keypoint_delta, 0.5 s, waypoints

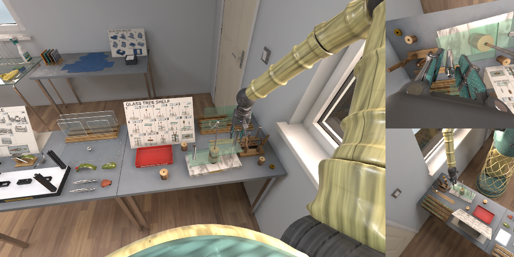R 232 673 634, 0 100 0, -95 0 30, 36. Base. Head -23 45. Camera 894, 0 71 71, 100 0 0

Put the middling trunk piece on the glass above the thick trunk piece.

R500477500496500501505500499 B500500500 E501500
